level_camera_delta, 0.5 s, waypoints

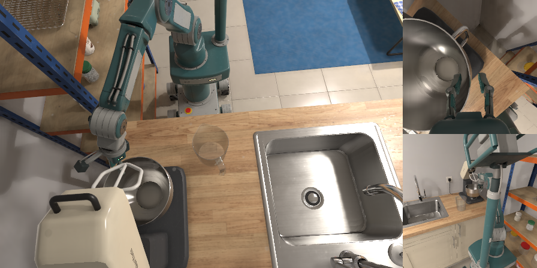R -306 683 152, -23 91 -35, -76 5 65, 31. Base. Camera 1775, -6 93 35, 100 7 0

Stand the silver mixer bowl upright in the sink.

R497511496500499500469 B500500500
